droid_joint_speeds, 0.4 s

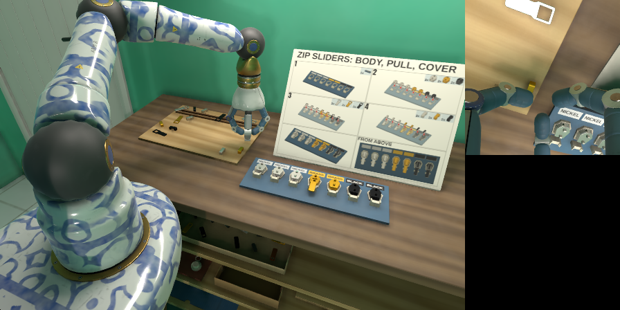R joints -36 67 -77 98 66 76 43, 524 -94 56, -5 -1 -100, -17 -99 2, 24, tips 0 -20 133, 17 10 133, -18 10 133. Torso joints 515. Base. Camera -166 -344 496, 76 33 -57, 39 -92 -2

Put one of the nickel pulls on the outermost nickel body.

[0.02, 0.08, 0.15, -0.53, 0.05, 0.02, 0.17, 0.83, 0.000, 0.000, 0.000, 0.000, 0.000, 0.000, 0.000, 0.000, 0.000, 0.001, 0.000, 0.000, 0.000]
